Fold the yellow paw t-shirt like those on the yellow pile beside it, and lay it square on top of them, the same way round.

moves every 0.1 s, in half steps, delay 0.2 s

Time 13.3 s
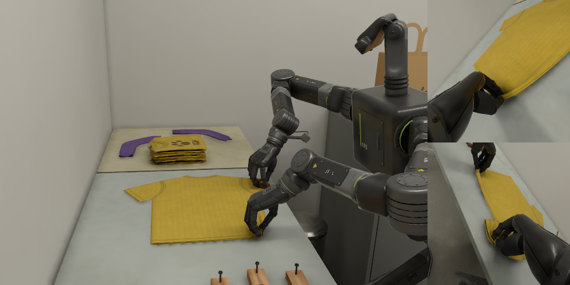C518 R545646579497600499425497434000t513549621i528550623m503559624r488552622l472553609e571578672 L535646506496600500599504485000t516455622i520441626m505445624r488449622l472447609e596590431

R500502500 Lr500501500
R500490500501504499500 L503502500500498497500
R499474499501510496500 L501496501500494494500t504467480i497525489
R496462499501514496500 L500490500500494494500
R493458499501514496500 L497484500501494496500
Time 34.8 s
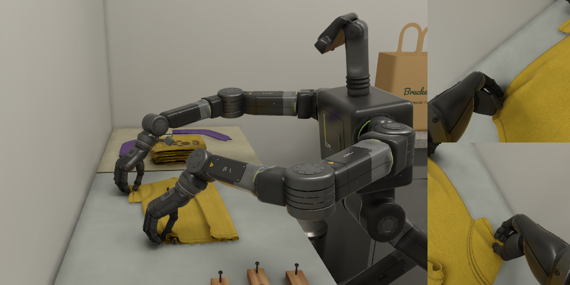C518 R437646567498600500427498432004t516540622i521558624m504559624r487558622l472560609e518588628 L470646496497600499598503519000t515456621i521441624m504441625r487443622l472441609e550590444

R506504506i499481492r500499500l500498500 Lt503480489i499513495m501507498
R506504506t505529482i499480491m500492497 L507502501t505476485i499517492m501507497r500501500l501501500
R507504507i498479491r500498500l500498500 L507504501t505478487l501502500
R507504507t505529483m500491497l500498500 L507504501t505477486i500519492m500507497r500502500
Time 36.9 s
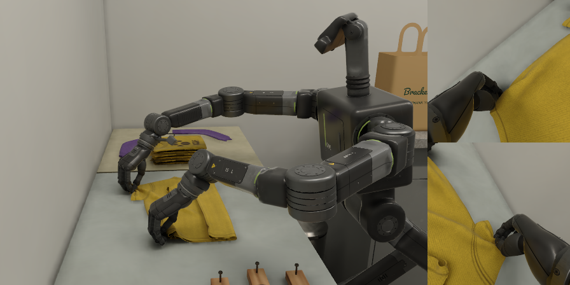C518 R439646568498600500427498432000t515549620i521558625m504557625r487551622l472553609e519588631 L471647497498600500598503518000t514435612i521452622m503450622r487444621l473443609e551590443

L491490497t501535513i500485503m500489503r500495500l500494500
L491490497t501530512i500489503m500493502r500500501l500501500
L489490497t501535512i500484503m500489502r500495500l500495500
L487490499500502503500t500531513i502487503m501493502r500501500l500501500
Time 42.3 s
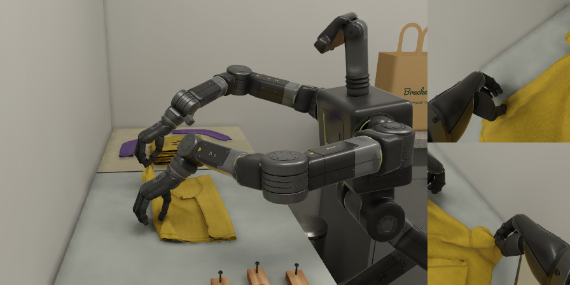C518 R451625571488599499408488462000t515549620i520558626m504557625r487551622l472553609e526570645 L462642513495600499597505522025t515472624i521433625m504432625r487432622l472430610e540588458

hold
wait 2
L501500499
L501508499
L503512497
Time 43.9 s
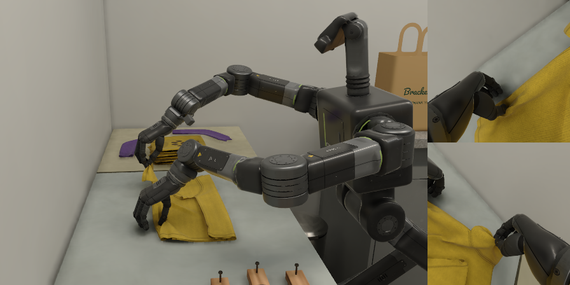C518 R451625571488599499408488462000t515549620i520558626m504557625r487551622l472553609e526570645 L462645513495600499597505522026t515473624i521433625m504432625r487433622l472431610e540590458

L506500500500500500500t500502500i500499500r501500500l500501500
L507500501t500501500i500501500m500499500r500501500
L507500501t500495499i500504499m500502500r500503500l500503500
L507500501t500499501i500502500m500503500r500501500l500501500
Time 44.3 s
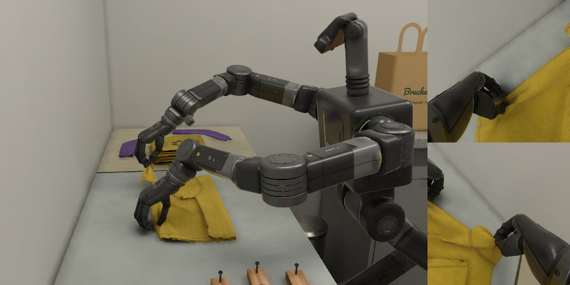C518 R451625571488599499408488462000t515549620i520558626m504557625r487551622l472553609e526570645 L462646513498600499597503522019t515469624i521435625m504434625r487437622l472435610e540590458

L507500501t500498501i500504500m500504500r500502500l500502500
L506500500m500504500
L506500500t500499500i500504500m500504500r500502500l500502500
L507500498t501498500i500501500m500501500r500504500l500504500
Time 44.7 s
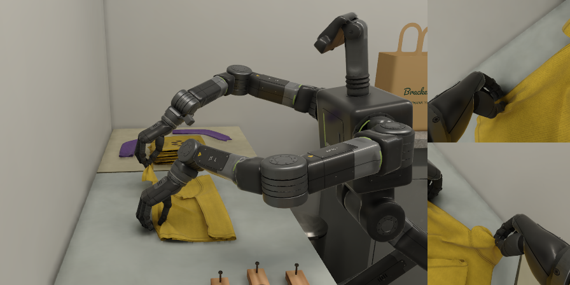C518 R451625571488599499408488462000t515549620i520558626m504557625r487551622l472553609e526570645 L463646513497600500597503522014t515466624i521438625m504436625r488439622l472437610e540590458

L508500500t501493498i500503499m500501499r500504500
Lt500500501i500502500m500503500r500501500l500501500
L506500500t500498500i500502500m500501500r500502500l500502500
L504500501t501490496i500506498m500503499r500502500l500502500
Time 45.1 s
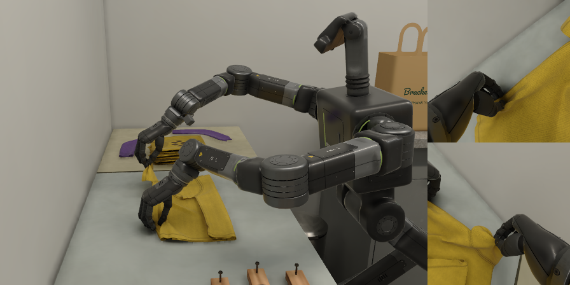C518 R451625571488599499408488462000t515549620i520558626m504557625r487551622l472553609e526570645 L464646513497600500597503522007t516462623i521441625m504439625r487443622l472441610e541591457

L507502501t502481492i499511496m500506498r500504500l500504500
hold
L506500500
hold
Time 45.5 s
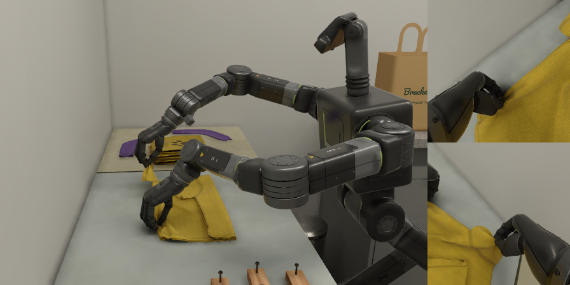C518 R451625571488599499408488462000t515549620i520558626m504557625r487551622l472553609e526570645 L465646513497600500597503522000t516457622i521444624m504443624r487445622l472443610e541591457

Li500511496m500503499r500501500
L503502500l500501500
Lt502484493
Li499512496m501503499
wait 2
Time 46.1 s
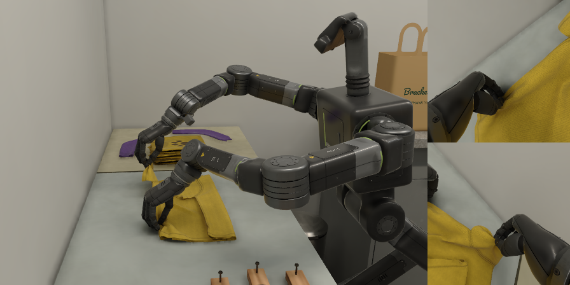C518 R451625571488599499408488462000t515549620i520558626m504557625r487551622l472553609e526570645 L465646513497600500597503522000t516457622i521443625m504445624r487448622l472446610e541591457

Lm500504499r500501500
hold
R504496498500502500500 L501498499l500501500
R506494500 L499492499t502483493
R510492501499504501500 L497484497500502500500i500512496m500503498
R513490501 L497476497500504500500
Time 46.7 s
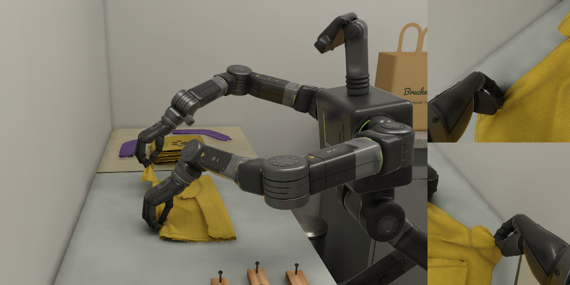C518 R451625571488599499408488462000t515549620i520558626m504557625r487551622l472553609e526570645 L465646513497600500597503522000t515457622i520444625m504446624r487448622l472446610e541591457

R514490503499504501500 L498472496500504500500i500513495m500504498r500501500
R514490503499504501500 L500470497500504500500t502483492
R514490503499506501500 L500470497500506503500l500501500
R516488501500506503500 L503472500499506504500
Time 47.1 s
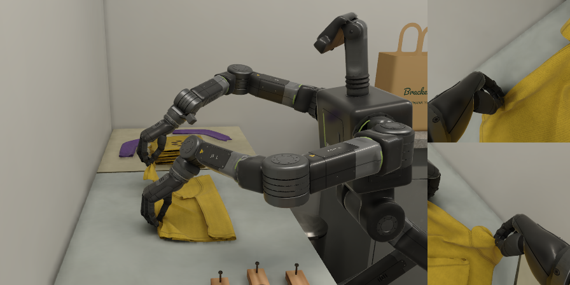C518 R453624571487599498407487465000t515549620i520557626m504557625r487551622l472553609e527570646 L465643513498600500598502520000t516457623i521444625m504446624r487449622l472447610e541589456

R517488500 L507472498499506504500
R516490501499504501500 L511472500499506504500
R514490503499506501500 L514474500499506504500
R514492503 L516476501499506504500
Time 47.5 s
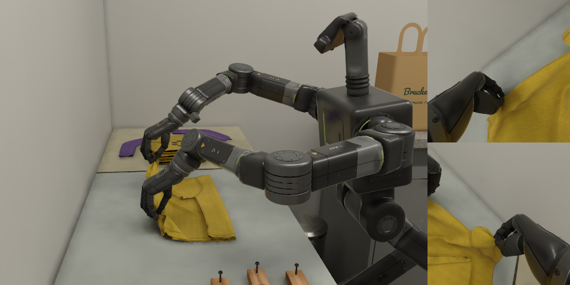C518 R456622571486599498406486468000t515549620i520557626m504557625r487551622l472553609e528569648 L465637513496600499599505516000t516457623i522444625m504447624r487449622l472448610e542587455

R513492501500504500500 L516480501500504503500
R510494501500504500500 L514482500500504503500
L511490500
R503496500 L506494500
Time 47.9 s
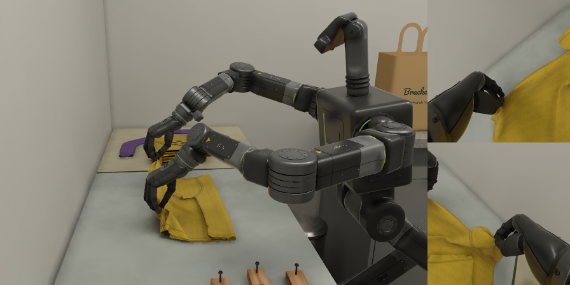C518 R458621572485599498405485471000t515549620i520557626m504557625r487551622l472553609e528568649 L467633513493600499599508513000t516457623i522444625m504447624r487449622l472448610e543585452

hold
hold
R503498500
hold
hold
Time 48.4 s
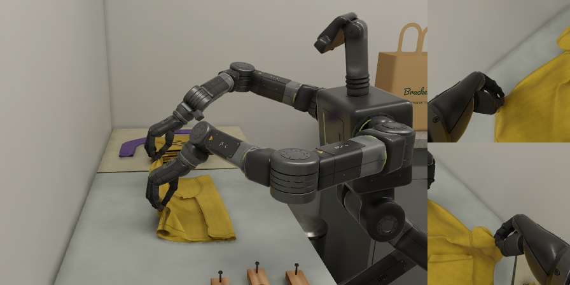C518 R459620572485599498405485472000t515549620i520557626m504557625r487551622l472553609e528568649 L468632513492600499599508511000t516457623i522444625m504447624r487449622l472448610e544585452

R510498501500502503500 L507498501500502503500
R517498502499502504500 L514498503500502506500
R524500504499504507500e507496510 L520498502500502508500e507498490
R527502504499506507500 L521498501499504510500
R530506504499506507500 L521500501497504511500
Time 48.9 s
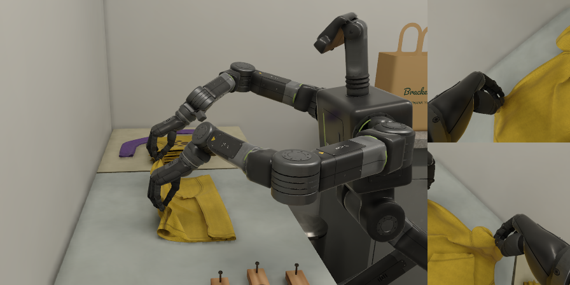C518 R461620572483599498405483473000t515549620i520557626m504557625r487551622l472553609e529568650 L470632513490599499599510511000t516457623i522444625m504447624r487449622l472448610e544585451

R531508505497506506500 L523502502497504511500
R531510505499508507500 L523504502497504511500
R531512505497508509500 L524504504497504514500
R533518504497508509500 L524506504497504514500
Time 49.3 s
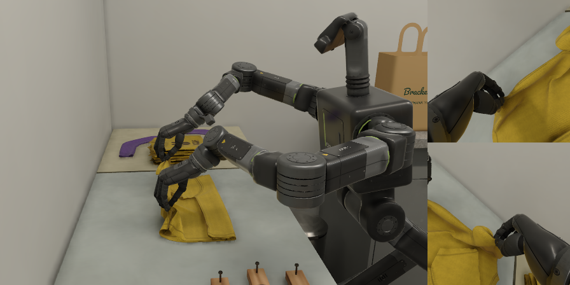C518 R465622573479598497405479477000t515549620i520557626m504557625r487551622l472553609e531568653 L473632514483598498598517508000t516456623i522444625m504447624r487449622l472448610e547586448

R533524506496508510500 L523510502497504511500
R533528506496508510500 L521514504497504511500
R530532506497508509500e499520501 L521516504497504511500
R526532502497508509500e496520499 L520516502497504511500
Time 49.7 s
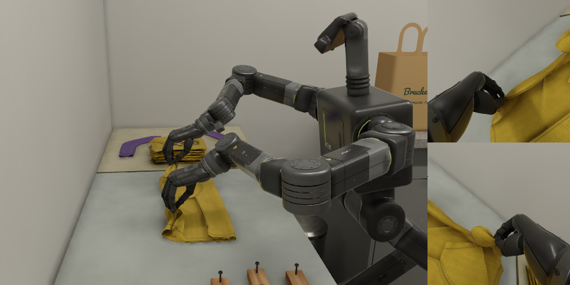C518 R472626574471596496406471483000t515549620i520557626m504557625r487551622l472553609e531572655 L477634514473596497596527504000t516456623i522443625m504447624r487449622l472448610e549588445

R521532501496508510500e494524497 L516514501499502510500
R516532501497506509500 L514514503499502510500
R513530501497506509500 L513512504499502507500
R510524501497506506500 L511512503499502507500e503506500
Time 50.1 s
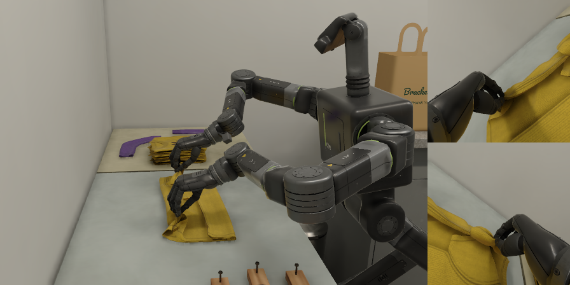C518 R476633575465594496407465490000t514549620i520557626m504557625r487551622l472553609e531576656 L480637515466594496594534502000t516456622i522443626m504447624r487449622l472448610e550592444

R510524501497504506500 L510512501499502507500
R507520501497504506500 L507510501
R506518500 L506510500499502504500
R503510500500502503500
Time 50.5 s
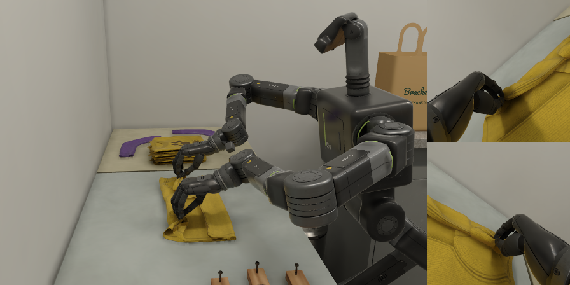C518 R478638575461592495408460493000t514549620i520557626m504557625r487551622l472553609e530581655 L482640515461592496592539500000t516456622i522443626m504447624r487449622l472448610e551593443

hold
hold
hold
R506494497499502501500 L503494497
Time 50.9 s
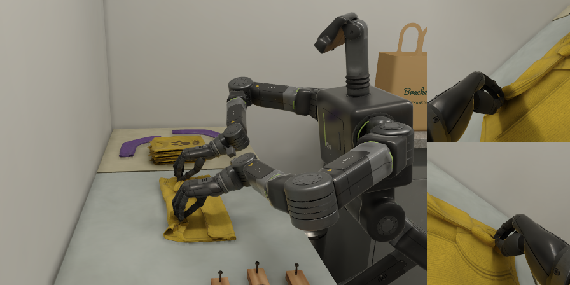C518 R478640575459591496409459494000t514549620i520557626m504557625r487551622l472553609e530583654 L482641515460591496592540500000t516456622i522443626m504447624r487449622l472448610e551595443

R507494496497502503500 L506492494500498503500
R510494493497504503500 L508492491499498504500
R511494491497504503500 L510494490499500504500
R514496488496506504500 L511496488499500504500
R515498490497506506500 L511498488500500506500
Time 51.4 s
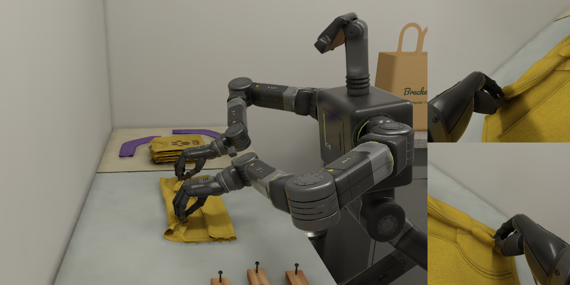C518 R479640575458591495409458496000t514549620i520557626m504557625r487551622l472553609e530584654 L483640514458591495591542500000t516456622i522443626m504447624r487449622l472448610e552595443

R514500491497506506500 L511500488500500506500
R513502493496506504500 L510502490499500504500
R513504493t506528482 L508504491499500504500
R510504496499504501500 L507504493
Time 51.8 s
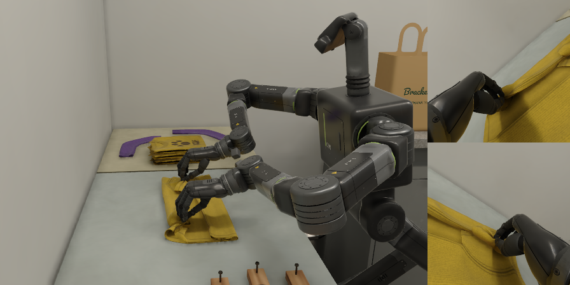C518 R481639573455589495411455501000t514549620i520557626m504557625r487551622l472553609e528586651 L485640512455589495590545500000t516456622i522443626m504447624r487449622l472448610e555596440

R506502497 L507502496500500503500
hold
hold
R501498501499500501500
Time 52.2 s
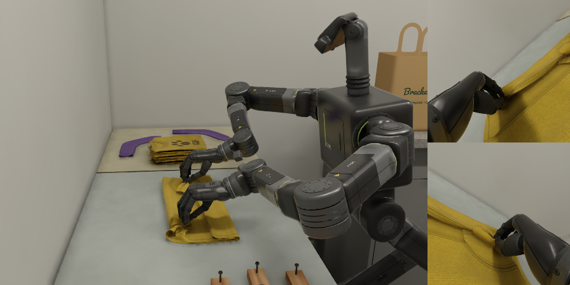C518 R483640572454588495411454504000t514549620i520557626m503557625r487551622l472553609e527588649 L486641511453588494588547500000t516456622i522443626m504447624r487449622l472448610e556597439

hold
R503498500
Re497492497
hold
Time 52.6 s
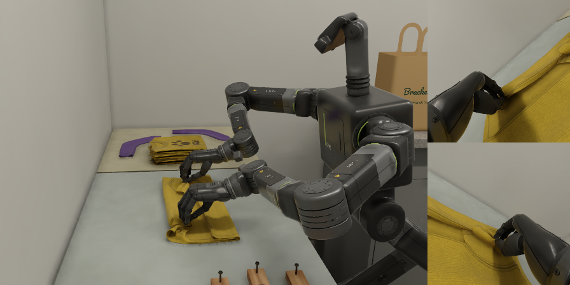C518 R483641572453588494412453504000t514549620i520557626m503557625r487551622l472553609e527588650 L486641511453588494588547500000t516456622i522443626m504447624r487449622l472448610e556597439

hold
hold
R503496500501498496500t505525485i499478490m501488495r500501500 L501496501501500496500t501485494i499512496m500502499l500499500
R503496500503498491500t503511495i500487495m501494497r500504500l500503500 L503496500501500493500t500494498i499507498m500499501r500496500l500496500
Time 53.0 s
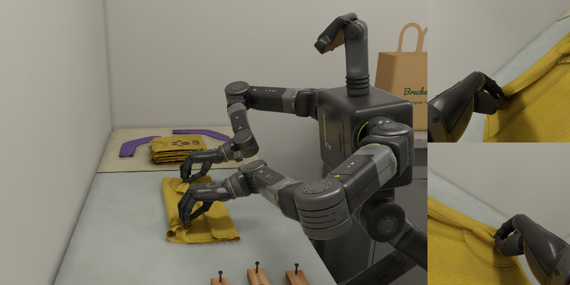C518 R483641571453588494412453504000t514549620i520557626m503557625r487551622l472553609e527587649 L486641511453588494588547500000t516456622i522443626m504447624r487449622l472448610e556597439

R504496501504498490500t501492503i500498499m501500500r500508500l499507500 L504496501501500490500t499505501i499500499m500495501r500492500l501494500
R506498503504498490500t500486504i499501500m500501500l500507500 L506496500501500490500t499508502i499499500l499493500
R507498501501498490500t500481504i499504499m500505500r500508500l500507500 L507494501501500490500t499513502i500495500m500492501r500492500l499492500
R510498501501498490500t500489502i499503500m500503500r500502500l501503500 L508494500501500490500t500507501i500496500m500497501r500497500l500496500e497482500
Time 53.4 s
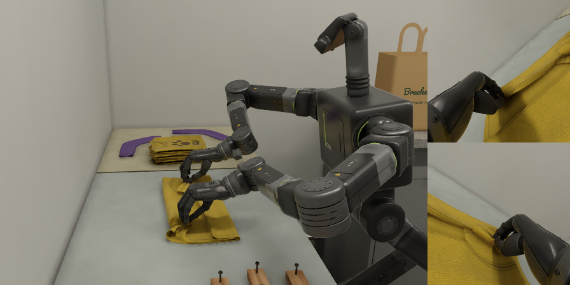C518 R483640571457590495410457502000t515548621i522558626m504557625r487554622l472556609e527586650 L486641511457590495590543500000t516457623i521443626m504445624r487446622l472444610e556596439

R510496501503498489500t500492501i500506500m500506500r500505500l501506500 L508496500503500489500t500507500i500494500m500495500r500495500l501494500
R509496503503496489500t500498500i500503500m500502500r500503500l501503500 L508496500501500487500t500501500i500498500m500499500r500498500l501498500
R509496503504496487500t500496500i500505500m500505500r500506500l500506500 L508494500501502487500t500505500i500495500m500495500r500495500l500494500
R513498504504494487500t500499500i500502500m500502500r500503500l500502500 L511494503500502489500t500502500i500498500m500498500r500498500l500498500
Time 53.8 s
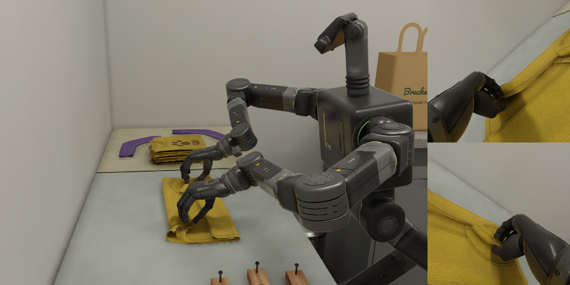C518 R485640572465594496406465500016t515531625i521562625m504562625r487562622l472564609e527584650 L488641511465594496594535501016t515469624i521438625m504438625r487438622l472436610e556593439

R517496502505492486500t500495500i500505500m500505500r500505500l500505500 L516494501500502489500t500505500i500495500m500494500r500495500l500495500
R518496504504492484500t500498500i500502500m500502500r500502500l500502500 L516492501501502487500t500502500i500498500m500498500r500498500l500498500
R518494504504492484500t500495500i500505500m500505500r500505500l500505500 L514490500501502487500t500505500i500495500m500495500r500494500l500494500
R518496504503492486500t500498500i500502500m500502500r500502500l500502500 L514492500501502487500t500502500i500498500m500498500r500498500l500498500
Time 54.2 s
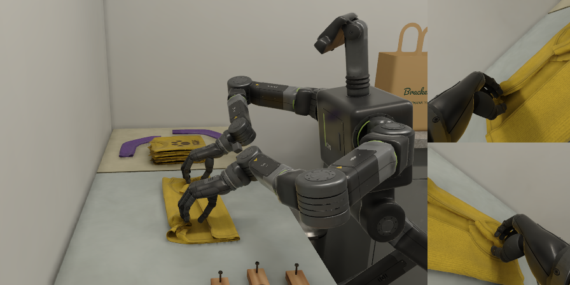C518 R488640572475597498403474494024t515527624i521566625m504566625r487567622l472569609e528582652 L490640511473596497596527499024t515473624i521434625m504433625r487433622l472431610e555591438

R517494502503492486500t500495500i500505500m500505500r500505500l500505500e506482508 L510490498501504487500t500505500i500495500m500495500r500495500l500495500
R516494504504490487500t500498500i500502500m500502500r500502500l500502500 L507488498501504487500t500502500i500498500m500498500r500498500l500499500
R516486504504488490500t500496500i500503500m500503500r500503500l500503500 L504482496500504489500t500504500i500497500m500497500r500497500l500497500
R514476503503486491500i500502500m500502500l500502500 L504476493500504489500t500502500
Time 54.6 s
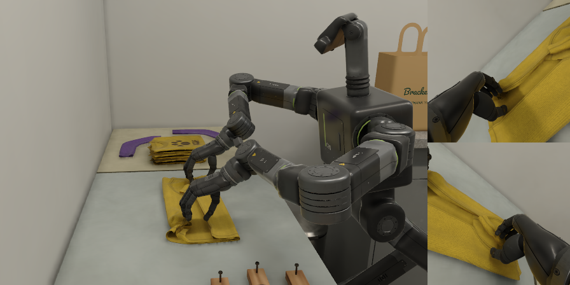C518 R492640573485599498402485489033t515523624i521571625m504571625r487572622l472574609e530579654 L493639511482598498598518498033t515477624i521429625m504429625r487429622l472427610e556589438

R514466503501486493500m500502500 L503468491501506490500t500503500i500498500m500498500r500498500l500498500
R514458503501486493500t500498500i500502500m500502500r500502500l500502500 L503464489501506490500i500498500m500498500r500498500l500498500e511472491
R513452504501486493500 L503458489501506490500e510468493
R511450503501486493500 L501458487501506490500
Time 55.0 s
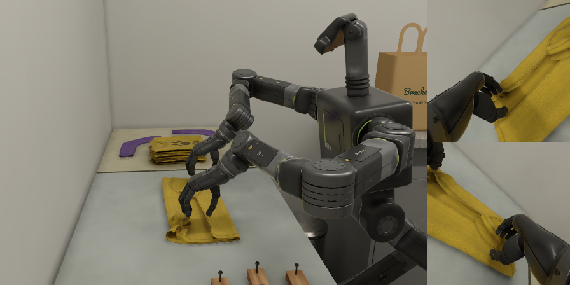C518 R494635574491600499403491479038t515520624i521573625m504573625r487574622l472576609e532576657 L494634510489599499599511494038t515480624i521427625m504427625r487426622l472425610e557585437

R509468503503490494500 L503472491
L501486496500502497500
R503496500
hold
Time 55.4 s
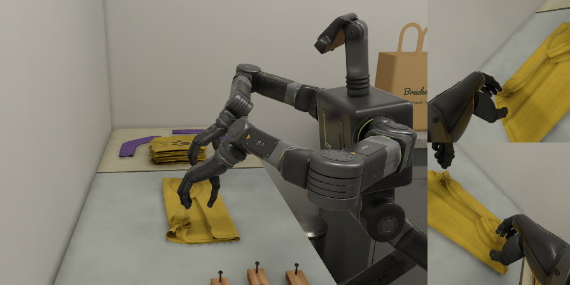C518 R496628574495600500404495471040t515519624i521574625m504574625r487575622l472577609e535571660 L494628508495600500599505491040t515480624i521426625m504426625r487425622l472423610e559580435

hold
R493498499 L506498508500506500500t500501500l500499500
R483498495500502497500 L507500515500514500500t500502500i500499500m500499500r500499500
R476500493 L510500521499520499500
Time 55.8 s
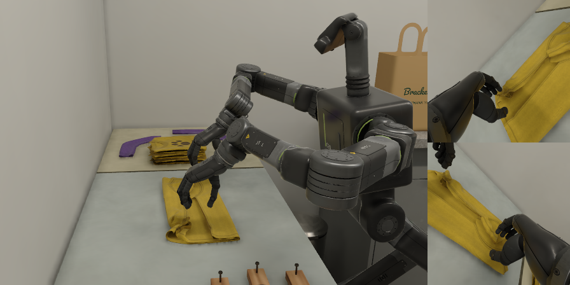C518 R496628574495600500404495471040t515519624i521574625m504574625r487575622l472577609e535571660 L494628508495600500599505491040t515480624i521426625m504426625r487425622l472423610e559580435

R473500494500504494500 L512500522499522499500i500498500m500498500r500498500l500498499
R470500494500504494500e488492480 L512498525499524499500
R466498492501504493500 L512500528501528499500t501502500i500498500m500498500r500498500l500498500
R463498492501504493500 L512502531501530499500
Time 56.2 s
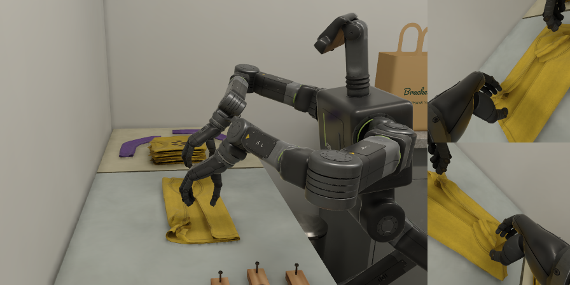C518 R491628573498600500404498473040t515519624i521574625m504574625r487575622l472577609e533571658 L496628512496600499597504477043t514482624i521424625m504424625r487424622l472422609e559580436

R464498491500504494500 L515502531500532497500t500503500i500498500m500498500r500498500l500498500
R462500491500504494500 L513502532500534497500t500502500
R463502492501504493500 L513502532500534497500t500502500i500498500m500498500r500498500l500498500
R460502492501506493500 L512506534500536497500e490498507
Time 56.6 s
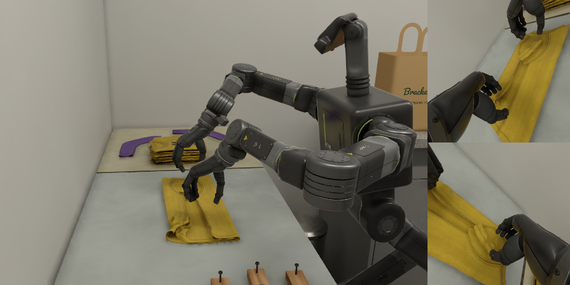C518 R484628571503600500403503476040t515519624i521574625m504574625r487575622l472577609e531570653 L498629518498600500590502457047t515484624i521422625m504422625r487422622l472420609e558581436

R463502492501506493500 L511506532499536499500t500502500i500498500m500498500r500498500l501498500
R463502492501506493500 L511506532499534499500
R463504492501506496500 L513510532500532500500t500502500i500498500m501498500r500498500
R463508492500506497500 L512514534501528499500l500499500
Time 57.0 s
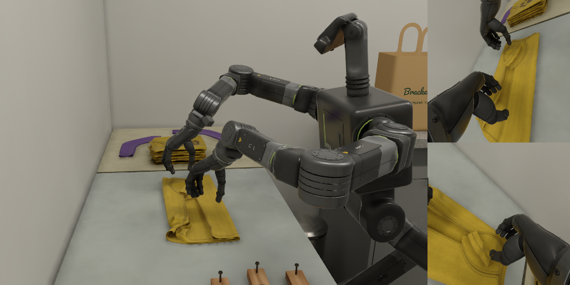C518 R476629570509600501403509479040t515519624i521574625m504574625r487575622l472577609e527570648 L500630524499600500577500436051t515486624i521420625m503420625r487420622l472417609e556581438

R463512492500508497500e485504469 L511520532500526500500t500502500r500498500l500499500
R467516494503508497500 L511524529500524500500t500501500i500499500m500499500
R473518494501508499500 L509526522500522500500t500501500l500499500
R482520496501506499500 L507526515500518500500
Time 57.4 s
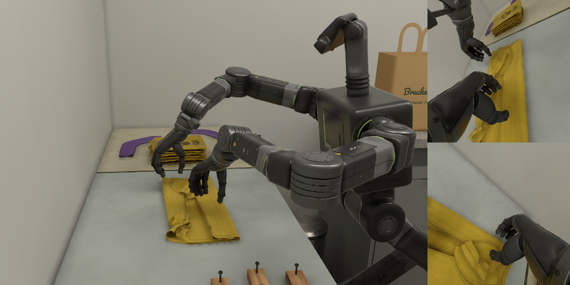C518 R468631568512599501402512484040t515519624i521574625m504574625r487575622l472577609e524572642 L502634531499600500563500422054t515488624i521419625m504419625r487418622l473416609e552583441

R490518499500506500500 L503524508500514500500
R496518502 L503522503500508500500
R500520500 L503520500
R501518499500500500500 L503518500
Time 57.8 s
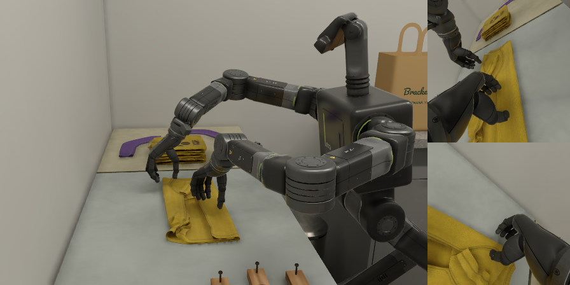C518 R464636567513599501402513489040t515519624i521574625m504574625r487575622l472577609e522573638 L503639534500600500553500415055t515488624i521418625m504418625r487417622l473415609e550586443

R501516499 L500516500
R500508500
hold
L503498500
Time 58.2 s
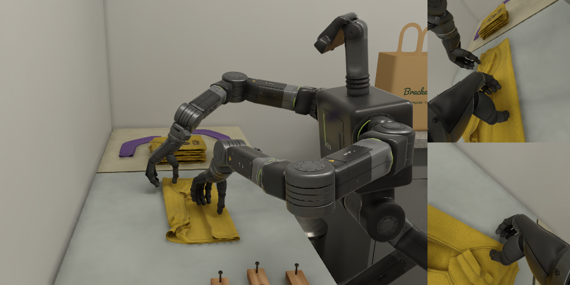C518 R464640567513599501402513489040t515519624i521574625m504574625r487575622l472577609e522575638 L503643534500600500553500415055t515488624i521418625m504418625r487417622l473415609e550588443

hold
hold
L503502500
L501506499
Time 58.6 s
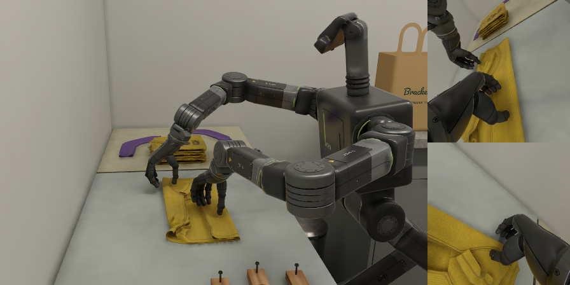C518 R464640567513599501402513489040t515519624i521574625m504574625r487575622l472577609e522576638 L503643534500600500553500415055t515488624i521418625m504418625r487417622l473415609e550589443

L501508499501500499500
L500506500
L501504501
hold
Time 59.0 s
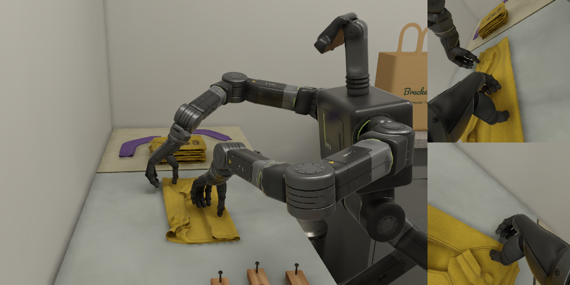C518 R464640567513599501402513489040t515519624i521574625m504574625r487575622l472577609e522576638 L503645533500600500553500415055t515488624i521418625m504418625r487417622l473415609e551589443

L503502500
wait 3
R508500500500500503500 Li500499500
R516502501 Lm499499500
R523504502500500506500
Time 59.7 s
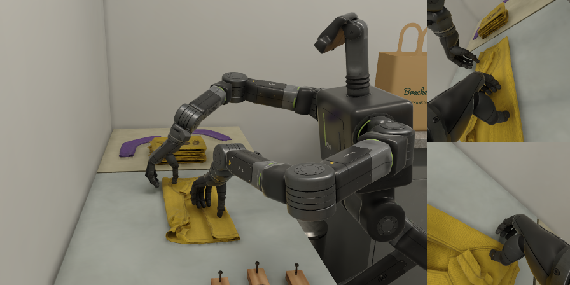C518 R464640567513599501402513489040t515519624i521574625m504574625r487575622l472577609e522576638 L503645534500600500553500415056t515489624i521418625m504418625r487417622l473415609e551590443

R524506504499500507500
R528506502499498510500e507498518 Li499499500
R531504502499498510500e506498514
R534500502e507494515 Lt501501500
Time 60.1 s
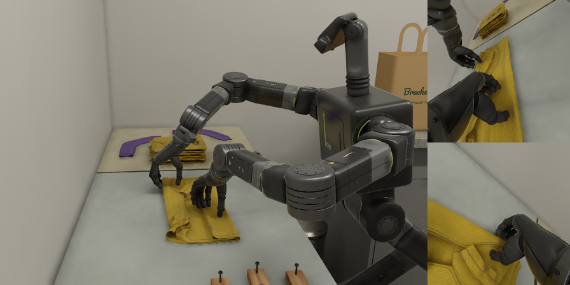C518 R467641567510599501401511489040t515519624i521574625m504574625r487575622l472577609e523576640 L503645534500600500553500415056t515488624i521418625m504418625r487417622l473415609e551590443

R534500502 Lm500499500r501500499
R535500501
R537500502 Li501499500
R538500501 Lm501499501
